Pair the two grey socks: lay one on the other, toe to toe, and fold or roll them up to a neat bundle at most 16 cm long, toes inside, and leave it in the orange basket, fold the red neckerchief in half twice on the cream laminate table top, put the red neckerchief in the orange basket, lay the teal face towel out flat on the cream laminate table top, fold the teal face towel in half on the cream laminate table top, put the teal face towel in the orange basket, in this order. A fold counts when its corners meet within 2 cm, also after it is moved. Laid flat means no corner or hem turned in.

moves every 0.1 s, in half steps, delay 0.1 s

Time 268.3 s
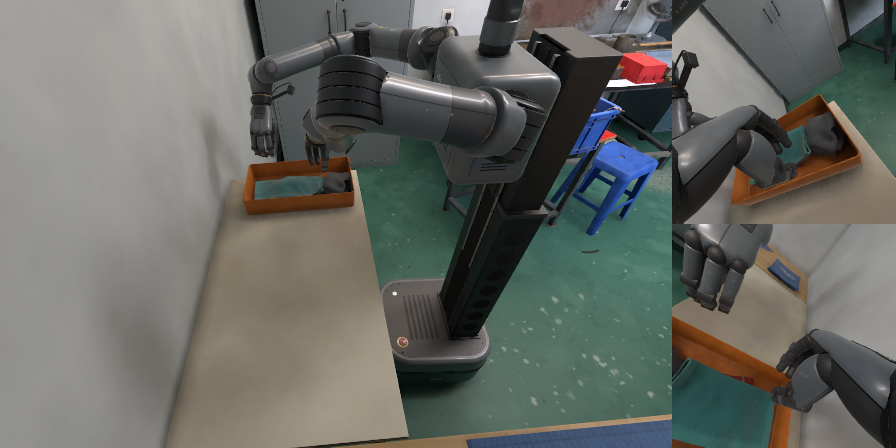C546 R440645478499600501491500400023t517527623i525566624m506567624r486566621e519586538 L484648459499600500525501403023t517473623i525433625m506433625r486433621e503552360

hold
hold
hold
hold
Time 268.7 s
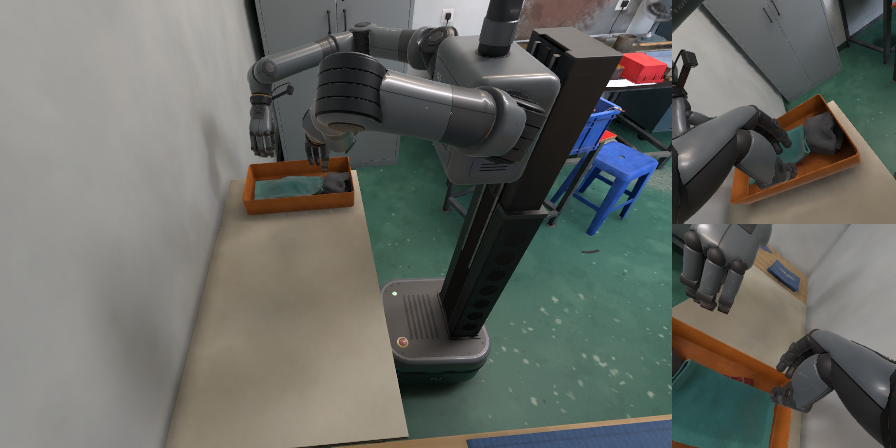C546 R439645478500600500491500400023t517527623i525566624m506567624r486566621e519586538 L484648459500600500525500403023t517473623i525433625m506433625r486433621e503551361

hold
hold
hold
hold
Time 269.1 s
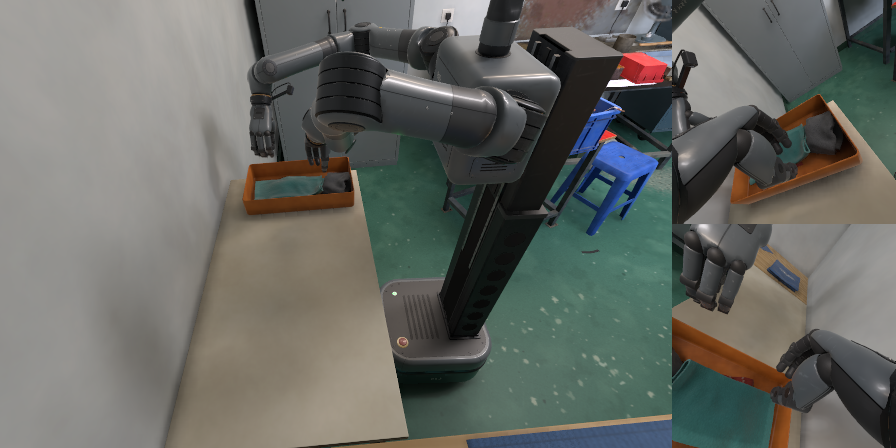C546 R439645478500600500491500400023t517527623i525566624m506567624r486566621e519586538 L483648458500600500524500403023t517473623i525433625m506433625r486433621e503551361

hold
hold
hold
hold
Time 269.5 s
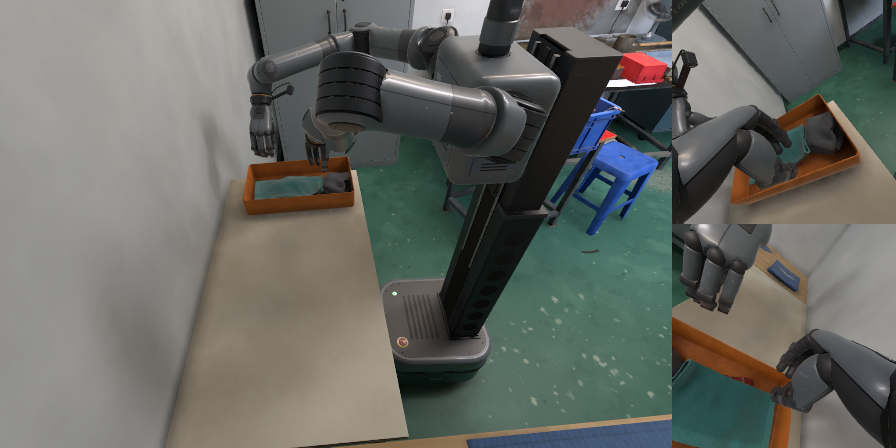C546 R439645478500600500491500400023t517527623i525566624m506567624r486566621e519586538 L484648459500600500524500403023t517473623i525433625m506433625r486433621e503551361

hold
hold
hold
hold
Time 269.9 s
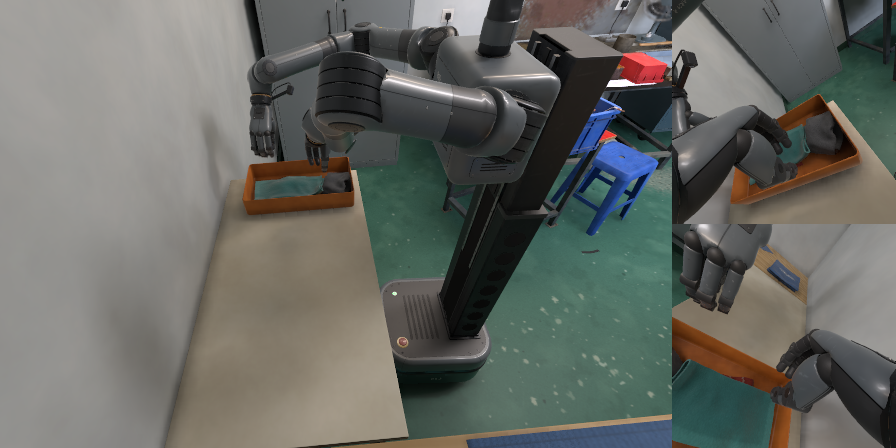C546 R439645478500600500491500400023t517527623i525566624m506567624r486566621e519586538 L484648458500600500524500403023t517473623i525433625m506433625r486433621e503551361

done
